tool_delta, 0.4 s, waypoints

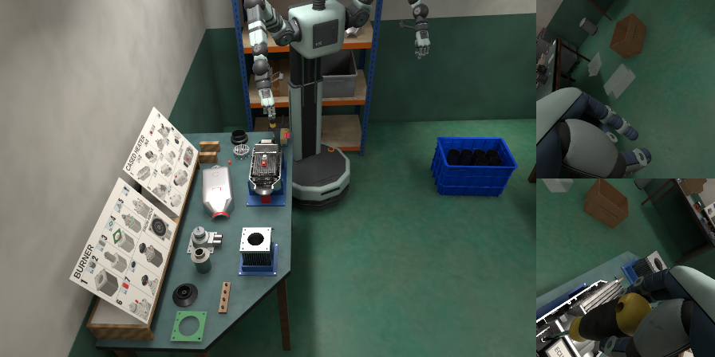R -57 955 1425, 0 100 1, 16 1 -99, 22, tips 9 20 104, 20 57 105, 5 52 104, -8 36 47. L 659 909 1779, 1 100 1, -8 -1 100, 5, tips 13 -26 104, 13 -52 106, 5 -36 63, -9 -34 56. Base. Camera 2060, -5 68 73, 100 7 0

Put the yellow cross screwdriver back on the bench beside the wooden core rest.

R502503500500500470485t510521494i497483494m500495498r500500500 L500500500500500500501t500501501i500500500m500500500r500500500 B500500500
